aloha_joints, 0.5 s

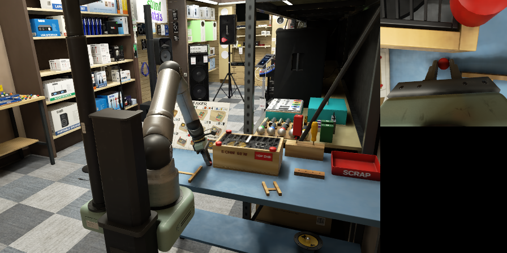R joints -18 51 -9 96 -22 36 110, 590 28 19, 6 -34 -94, -98 -18 0, 29. Torso joints 548. Base. Camera -688 -463 655, 86 40 -31, 40 -91 -4
[-0.305, 0.895, -0.159, 1.674, -0.386, 0.629, 1.917, 0.26, 0.548, 0.000, 0.000, 0.000]

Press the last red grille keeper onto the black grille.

[-0.301, 0.751, -0.154, 1.691, -0.362, 0.747, 1.854, 0.00, 0.548, 0.000, 0.000, 0.000]
